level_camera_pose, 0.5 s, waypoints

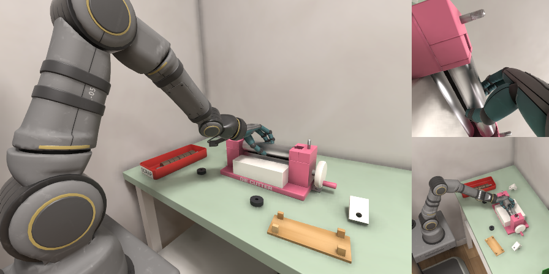R 172 214 566, 60 80 -5, 61 -42 67, 29, tips 12 17 104, 17 58 105, 3 59 105. Base. Camera 313, -2 28 96, 100 8 0
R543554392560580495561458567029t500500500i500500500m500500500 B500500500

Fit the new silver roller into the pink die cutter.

R543554391560580495561458567016t500503500i500498500m500499500
